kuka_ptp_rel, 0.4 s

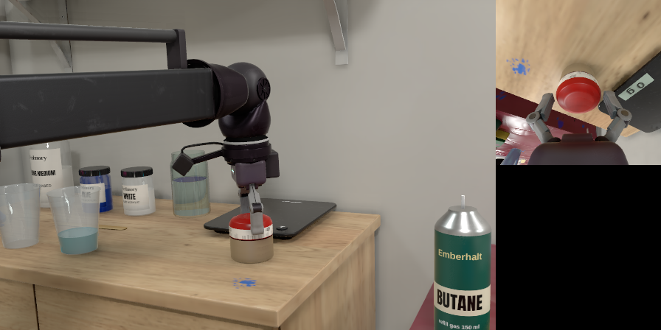R joints -38 264 268 0 -88 45, 854 627 47, 3 2 -100, 12 99 3, 70. Torso joints 592. Camera 619 -129 264, 29 94 -16, 95 -30 -5

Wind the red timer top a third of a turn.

PTP_REL {A1 -0.10, A2 2.6, A3 2.5, A4 -0.37, A5 -1.61, A6 -0.19}
